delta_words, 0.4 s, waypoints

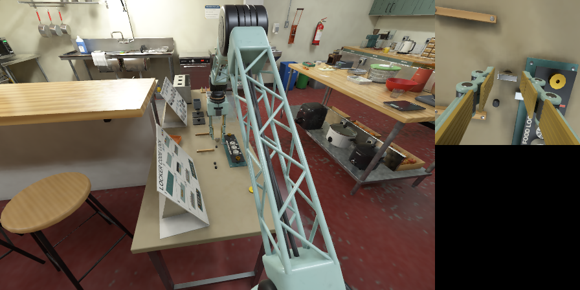R -1 630 975, 0 100 0, 99 0 14, 48. Base. Head -31 36. Camera 680, 0 59 81, 100 0 0

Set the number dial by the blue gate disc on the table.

R right 24 up 29 near 19 ccw 1 close 4 B500500500
